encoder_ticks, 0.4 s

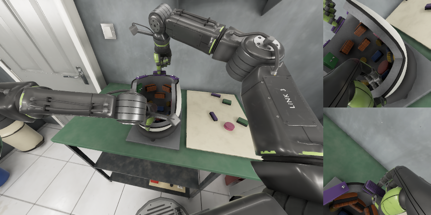R joints 114 20 -96 62 87 -89 60, 609 -136 262, -18 7 -98, 93 -32 -20, 0, tips 16 45 120, 14 75 124, 7 45 63, -10 43 56, -22 42 51. L joints 105 17 -93 121 63 -81 80, 395 -43 141, 8 7 -99, -89 45 -4, 19, tips 14 -23 124, 23 -56 124, 7 -58 124, -10 -43 56, -22 -42 51. Torso joints 431. Base. Camera 103 -20 501, 71 -18 -68, -24 -97 0
3345,2277,952,2755,3033,1031,2728,0,16,45,120,14,75,124,7,45,63,-10,43,56,-22,42,51,3238,2238,987,3426,2760,1124,2958,19,14,-23,124,23,-56,124,7,-58,124,-10,-43,56,-22,-42,51,431,0,0,2048

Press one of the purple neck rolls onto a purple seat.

3362,2297,948,2829,3003,1040,2778,0,23,81,94,27,16,92,7,45,62,-10,43,56,-21,41,52,3219,2235,958,3455,2679,1121,3005,5,23,-77,94,19,-32,112,4,-34,109,-10,-44,56,-21,-41,52,431,0,0,2048
